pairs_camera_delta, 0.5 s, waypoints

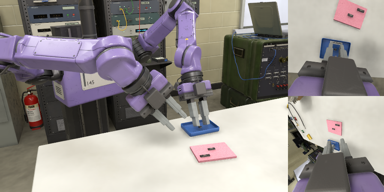R 74 55 584, 65 63 43, -70 71 1, 30. L 176 79 746, 17 98 -13, -96 14 -24, 22. Camera 364, -5 -94 -34

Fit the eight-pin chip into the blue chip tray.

R: position x=+0 y=+0 z=+0 | L: position x=-13 y=-88 z=-7
